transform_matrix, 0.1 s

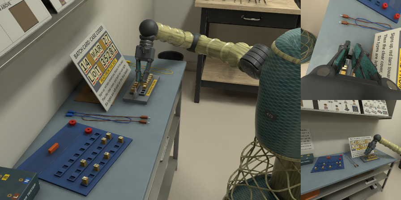R 522 -486 114, 39 37 -84, 69 -72 0, 15. Base. Camera 1295 830 939, -45 -72 -52, -85 53 1
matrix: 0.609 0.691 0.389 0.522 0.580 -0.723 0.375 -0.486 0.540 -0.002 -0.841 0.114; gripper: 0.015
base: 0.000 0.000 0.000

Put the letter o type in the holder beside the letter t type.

matrix: 0.614 0.691 0.380 0.509 0.583 -0.722 0.371 -0.498 0.531 -0.006 -0.847 0.092; gripper: 0.008
